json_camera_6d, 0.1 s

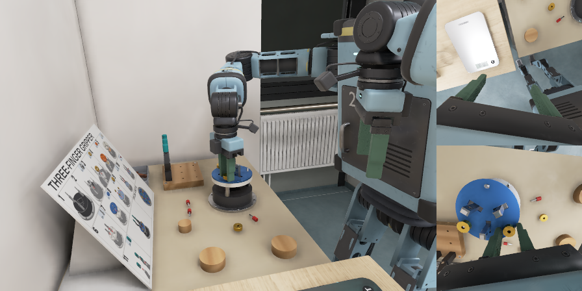R 26 85 838, 4 94 33, 50 27 -82, 31. L 258 22 488, 4 94 33, 30 -32 90, 94. Base. Camera 473, -4 -94 -33
{"right": {"position": [0.026, 0.085, 0.838], "rotation": [0.867, -0.196, 0.459, 0.498, 0.271, -0.824], "gripper": 0.031}, "left": {"position": [0.258, 0.022, 0.488], "rotation": [-0.953, -0.067, 0.296, 0.301, -0.324, 0.897], "gripper": 0.094}, "base": [0.000, 0.000, 0.000]}

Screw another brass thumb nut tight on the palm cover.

{"right": {"position": [0.025, 0.085, 0.838], "rotation": [0.525, -0.301, 0.796, 0.850, 0.145, -0.506], "gripper": 0.031}, "left": {"position": [0.258, 0.022, 0.488], "rotation": [-0.953, -0.067, 0.296, 0.302, -0.324, 0.897], "gripper": 0.094}, "base": [0.000, 0.000, 0.000]}
